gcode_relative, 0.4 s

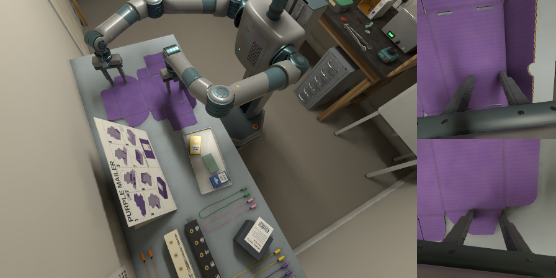R 785 -271 19, -4 7 -100, 94 -34 -6, 61. L 533 -85 15, 0 0 -100, -100 10 0, 59. Base. Camera 815 545 960, -28 -27 -92, -85 52 11

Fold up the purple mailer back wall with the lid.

T1 G91 G1 X-0.9 Y-2.5 Z4.4 A10.6 B-2.9 C-1.4 S59.9
T2 G91 G1 X0.0 Y0.0 Z0.0 A0.0 B0.0 C0.0 S59.5
